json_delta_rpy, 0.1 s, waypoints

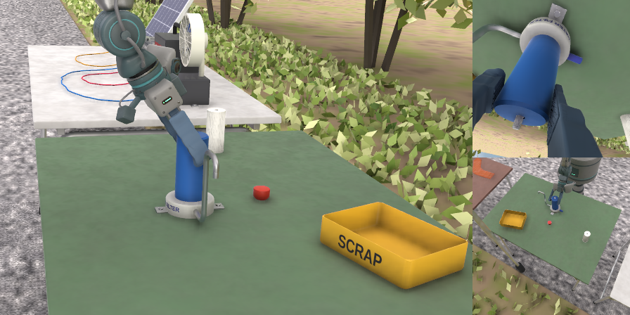R 547 155 907, 51 15 -84, -28 96 0, 61. Camera 477 -971 1250, 13 94 -30, 99 -12 6

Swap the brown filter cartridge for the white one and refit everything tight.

{"arm": {"position": {"x": 0.2, "y": 0.3, "z": 18.5}, "rotation": {"roll": 0.0, "pitch": -0.3, "yaw": 0.0}, "grip": 0.62}}
